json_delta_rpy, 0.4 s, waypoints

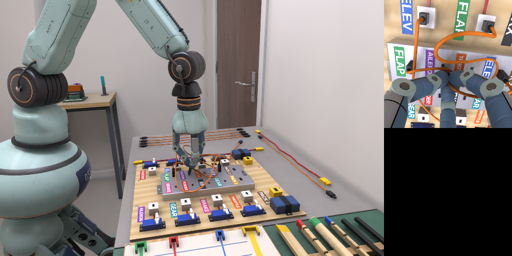R 395 -213 66, 0 0 -100, 92 -40 0, 1, tips 0 -8 147, 8 6 147, -7 4 147. Base. Camera 302 -831 367, 15 94 -31, 98 -17 -4

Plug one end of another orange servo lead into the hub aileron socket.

{"arm": {"position": {"x": -4.2, "y": -17.5, "z": 22.9}, "grip": 0.00, "thumb": {"thumb_x": 0.0, "thumb_y": -0.5, "thumb_z": 0.4}, "index": {"index_x": -1.3, "index_y": -1.3, "index_z": -0.5}, "middle": {"middle_x": 1.0, "middle_y": -1.3, "middle_z": -0.2}}, "base": {"forward": 0.1, "left": 0.0, "turn_left": 0.0}}
